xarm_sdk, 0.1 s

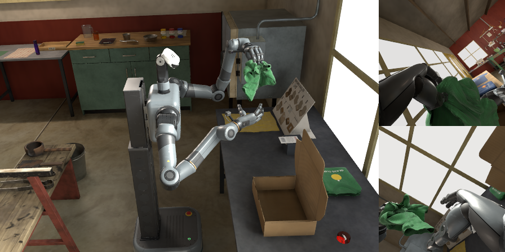R 499 -139 406, 19 96 20, 98 -20 0, 94, tips 17 -8 123, 29 101 125, 6 102 125, -17 101 121. L 547 29 580, 19 -74 -65, -16 63 -76, 9, tips 18 -37 122, 25 -63 125, 6 -61 126, -14 -57 120. Base. Camera 191 -1769 1210, -1 88 -48, 100 -2 -4
right.set_servo_cartesian([498.5, -138.9, 406.1, 0.8, -78.5, -102.1])
right.set_gripper_position(829)
right.move_thumb(17.0, -8.5, 123.1)
right.move_index(28.6, 101.4, 124.7)
right.move_middle(5.6, 101.8, 124.5)
right.move_ring(-17.5, 101.3, 121.1)
left.set_servo_cartesian([547.2, 29.3, 579.7, -130.4, 0.0, -165.8])
left.set_gripper_position(82)
left.move_thumb(18.1, -36.6, 121.9)
left.move_index(25.0, -63.2, 125.4)
left.move_middle(5.6, -61.4, 125.8)
left.move_ring(-13.5, -57.2, 120.0)
base.move(0.0, 0.0, 0.0)

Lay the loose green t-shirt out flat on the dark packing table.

right.set_servo_cartesian([503.8, -116.0, 407.7, -0.2, -82.5, -107.6])
right.set_gripper_position(750)
right.move_thumb(17.0, 0.0, 124.6)
right.move_index(28.6, 97.2, 125.2)
right.move_middle(5.6, 100.4, 124.6)
right.move_ring(-17.8, 99.9, 121.1)
left.set_servo_cartesian([547.4, 30.1, 580.0, -130.2, 0.0, -165.8])
left.set_gripper_position(0)
left.move_thumb(21.4, -64.5, 109.0)
left.move_index(23.0, -41.7, 117.1)
left.move_middle(5.6, -48.4, 119.8)
left.move_ring(-12.8, -54.3, 118.9)
